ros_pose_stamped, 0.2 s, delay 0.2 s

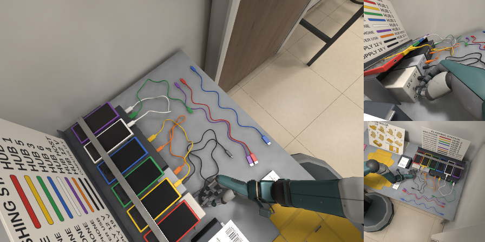R 468 498 36, 3 90 -44, 100 -6 -4, 1, tips 16 35 124, 16 57 125, 7 45 63. Base. Camera 541 501 719, 27 -16 -95, -64 -76 -5
pose: {position: {x: 0.4679, y: 0.4977, z: 0.0363}, orientation: {x: -0.623, y: -0.574, z: -0.374, w: 0.376}}
gripper: {position: 0.0005}
thumb: {thumb_x: 0.0160, thumb_y: 0.0353, thumb_z: 0.1245}
index: {index_x: 0.0160, index_y: 0.0567, index_z: 0.1252}
middle: {middle_x: 0.0069, middle_y: 0.0449, middle_z: 0.0632}
base: {forward: 0.0000, left: 0.0000, turn_left: 0.000}

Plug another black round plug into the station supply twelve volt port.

pose: {position: {x: 0.4663, y: 0.5014, z: 0.0362}, orientation: {x: -0.621, y: -0.577, z: -0.373, w: 0.378}}
gripper: {position: 0.0004}
thumb: {thumb_x: 0.0180, thumb_y: 0.0493, thumb_z: 0.1199}
index: {index_x: 0.0180, index_y: 0.0442, index_z: 0.1207}
middle: {middle_x: 0.0069, middle_y: 0.0448, middle_z: 0.0636}
base: {forward: -0.0001, left: 0.0000, turn_left: 0.000}
